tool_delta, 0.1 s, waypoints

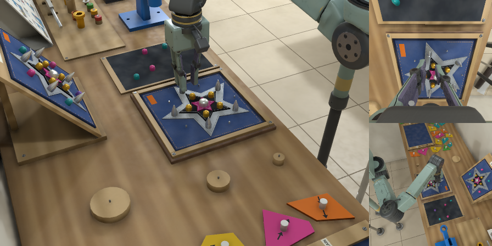R -3 614 875, 0 100 -1, 91 0 41, 21. Base. Camera 681, -1 65 76, 100 2 0

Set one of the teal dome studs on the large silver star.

R577458495500500500499 B500500500
